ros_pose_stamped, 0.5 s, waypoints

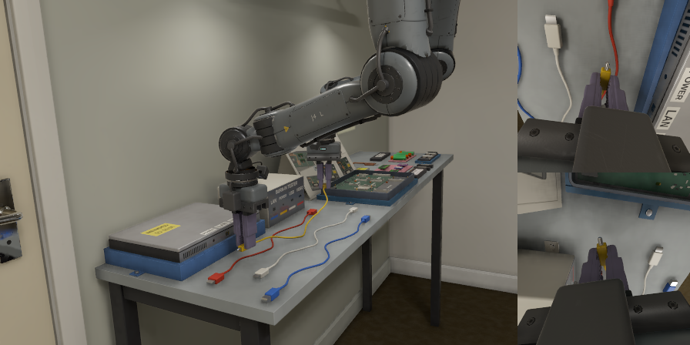R 374 -293 68, 0 0 -100, -95 -32 0, 11. L 347 167 47, 0 0 -100, 99 -12 0, 11. Base. Camera -188 931 374, 53 -82 -19, -84 -53 -6
right_pose: {position: {x: 0.3736, y: -0.2932, z: 0.0684}, orientation: {x: -0.813, y: 0.583, z: -0.002, w: 0.001}}
right_gripper: {position: 0.0110}
left_pose: {position: {x: 0.3469, y: 0.1674, z: 0.0466}, orientation: {x: 0.748, y: 0.663, z: 0.001, w: 0.001}}
left_gripper: {position: 0.0110}
base: {forward: 0.0000, left: 0.0000, turn_left: 0.000}

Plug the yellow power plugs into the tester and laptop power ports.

right_pose: {position: {x: 0.3637, y: -0.2312, z: 0.0880}, orientation: {x: -0.924, y: 0.383, z: 0.000, w: -0.001}}
right_gripper: {position: 0.0000}
left_pose: {position: {x: 0.3486, y: 0.1708, z: 0.0760}, orientation: {x: 0.897, y: 0.442, z: 0.000, w: -0.001}}
left_gripper: {position: 0.0000}
